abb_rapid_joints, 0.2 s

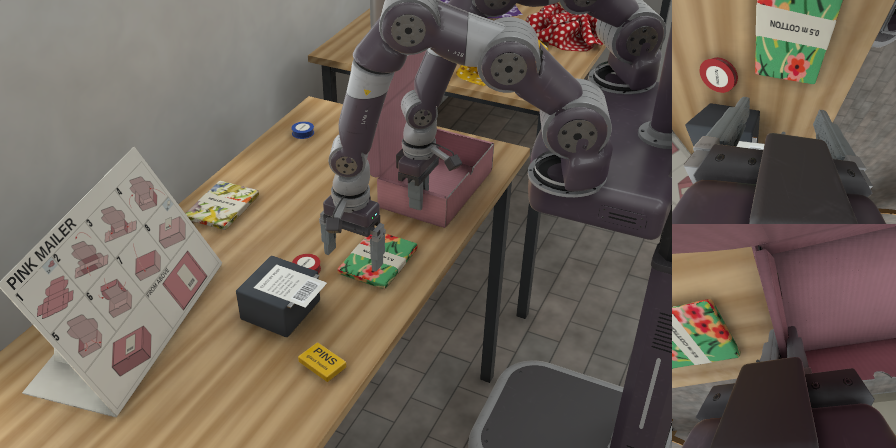R joints -36 49 26 84 0 22 38, 397 55 49, 0 0 -100, -4 -100 0, 13. L joints 21 46 11 107 0 15 -113, 411 323 92, 0 0 -100, -100 4 0, 94. Torso joints 776. Base. Camera -195 1378 1076, 42 -68 -60, -87 -49 -5
T_ROB_R: MoveAbsJ [-35.9,48.7,26.0,83.6,-0.2,21.7,38.5], vmax, fine, tool0;
T_ROB_R: g_MoveTo 13.4;
T_ROB_L: MoveAbsJ [20.8,45.6,11.2,107.5,0.0,15.4,-113.2], vmax, fine, tool0;
T_ROB_L: g_MoveTo 93.7;
Set_torso [775.8];
Set_base [0.0,0.0,0.0];

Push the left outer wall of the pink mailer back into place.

T_ROB_R: MoveAbsJ [-36.4,49.3,25.6,82.8,-0.3,22.5,38.3], vmax, fine, tool0;
T_ROB_R: g_MoveTo 23.4;
T_ROB_L: MoveAbsJ [20.8,45.6,11.1,107.4,0.0,15.5,-113.3], vmax, fine, tool0;
Set_base [0.0,0.1,0.0];
